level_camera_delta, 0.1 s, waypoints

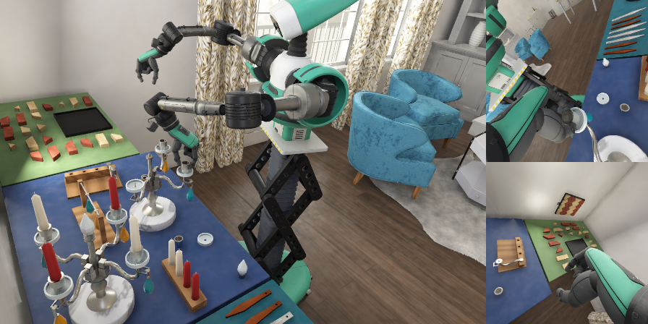R -347 477 1349, -1 100 -5, -96 1 29, 24, tips 15 20 124, 15 74 125, 6 44 74, -10 41 66, -22 40 59. L -139 627 976, -5 100 2, -99 -5 10, 13, tips 15 -27 124, 15 -66 126, 7 -45 62, -10 -43 55, -22 -42 50. Base. Camera 891, 5 52 85, 100 -9 0

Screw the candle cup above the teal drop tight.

R500500499500500500501t500500500i500500500m500500498l501500499 L500499499497534501487t501480494i503520493m500500501r500501500l501500500 B500500499
